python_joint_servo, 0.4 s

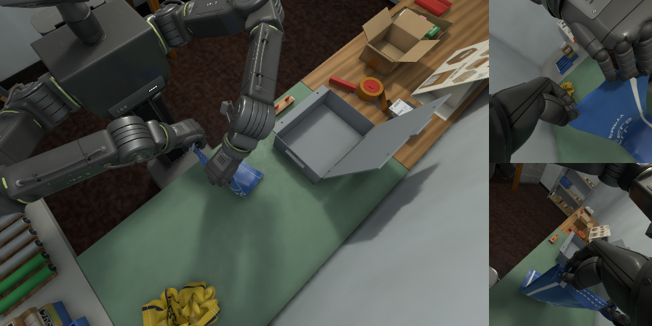R joints 119 34 -100 113 126 -48 -19, 395 25 392, 0 6 -100, 0 100 6, 2, tips 14 33 103, 18 47 105, 3 46 105, -11 43 102, -24 44 92. L joints 121 27 -111 83 141 -62 -46, 516 25 394, 0 5 -100, 0 100 5, 0, tips 14 -33 104, 17 -46 105, 3 -46 105, -10 -40 102, -24 -42 92. Torso joints 781. Base. Camera 693 -51 951, -26 23 -94, 67 74 -1
right.servo_j([2.078, 0.593, -1.747, 1.976, 2.204, -0.840, -0.325])
right.gripper.move(0.002)
right.move_thumb(0.014, 0.033, 0.103)
right.move_index(0.018, 0.047, 0.105)
right.move_middle(0.003, 0.046, 0.105)
right.move_ring(-0.011, 0.043, 0.102)
right.move_little(-0.024, 0.044, 0.092)
left.servo_j([2.105, 0.463, -1.944, 1.455, 2.468, -1.080, -0.799])
left.gripper.move(0.000)
left.move_thumb(0.014, -0.033, 0.104)
left.move_index(0.017, -0.046, 0.105)
left.move_middle(0.003, -0.046, 0.105)
left.move_ring(-0.010, -0.040, 0.102)
left.move_little(-0.024, -0.042, 0.092)
torso.move(0.781)
base.move(0.000, 0.000, 0.000)

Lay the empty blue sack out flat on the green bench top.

right.servo_j([2.084, 0.618, -1.745, 2.000, 2.204, -0.839, -0.324])
right.gripper.move(0.000)
right.move_thumb(0.013, 0.040, 0.101)
right.move_index(0.018, 0.042, 0.103)
right.move_middle(0.003, 0.045, 0.104)
right.move_ring(-0.011, 0.042, 0.102)
left.servo_j([2.115, 0.452, -1.944, 1.464, 2.466, -1.072, -0.781])
left.move_thumb(0.014, -0.040, 0.101)
left.move_index(0.017, -0.040, 0.103)
left.move_middle(0.003, -0.043, 0.104)
left.move_little(-0.023, -0.043, 0.092)
base.move(-0.015, -0.029, 0.000)
